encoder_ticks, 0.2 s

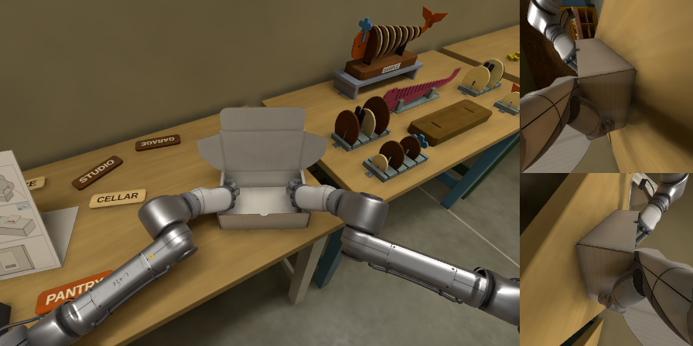R joints 22 47 -56 114 3 -29 -24, 616 -129 42, 84 -2 -54, 1 100 -1, 5, tips 17 40 133, 24 61 134, 7 61 134, -11 61 131. L joints 13 32 -41 117 15 -38 -50, 612 105 44, 85 2 -52, -2 100 0, 5, tips 17 -40 133, 24 -61 134, 7 -61 134, -11 -61 131. Torso joints 777. Base. Head 0 47. Camera 134 -1 635, 68 0 -73, -1 -100 0
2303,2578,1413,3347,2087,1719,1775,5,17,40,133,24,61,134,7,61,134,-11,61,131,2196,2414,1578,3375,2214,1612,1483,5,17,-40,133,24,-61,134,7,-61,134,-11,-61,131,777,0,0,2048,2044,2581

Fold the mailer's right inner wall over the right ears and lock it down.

2273,2560,1434,3332,2044,1749,1763,0,18,57,127,23,55,132,7,57,132,-11,58,130,2192,2413,1578,3372,2212,1619,1480,0,14,-56,127,23,-54,131,6,-57,133,-11,-57,130,777,0,0,2048,2046,2582
